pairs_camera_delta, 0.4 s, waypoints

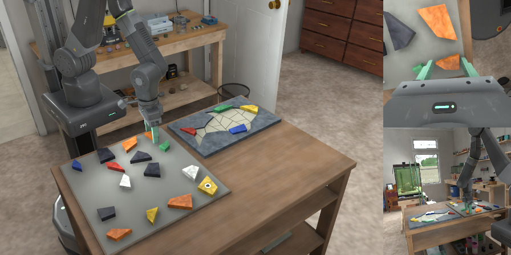R -141 23 1200, 3 83 56, -41 -50 76, 69. Base. Camera 719, -3 -83 -56

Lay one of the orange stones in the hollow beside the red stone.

position x=+0 y=+0 z=+0 rotation rx=+0.3 ry=+0.2 rz=-0.3 grip=-48 | base forward=+0 left=+0 turn_left=+0.0
